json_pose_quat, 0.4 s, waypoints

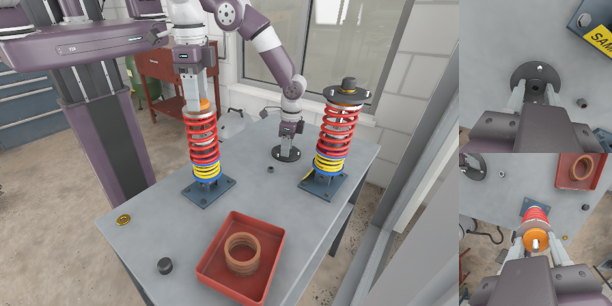R 443 37 281, -1 -1 -100, 51 -86 0, 51. L 530 338 20, 0 0 -100, 31 -95 0, 41. Base. Camera 838 -279 479, -57 59 -57, 74 67 -4
{"right": {"position": [0.443, 0.037, 0.281], "rotation": [0.001, 0.964, 0.265, -0.006], "gripper": 0.051}, "left": {"position": [0.530, 0.338, 0.020], "rotation": [0.001, 0.987, 0.159, -0.002], "gripper": 0.041}, "base": [0.000, 0.000, 0.000]}

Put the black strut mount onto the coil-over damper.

{"right": {"position": [0.442, 0.037, 0.276], "rotation": [0.002, 0.963, 0.270, -0.006], "gripper": 0.066}, "left": {"position": [0.529, 0.336, 0.039], "rotation": [0.001, 0.987, 0.159, -0.001], "gripper": 0.001}}
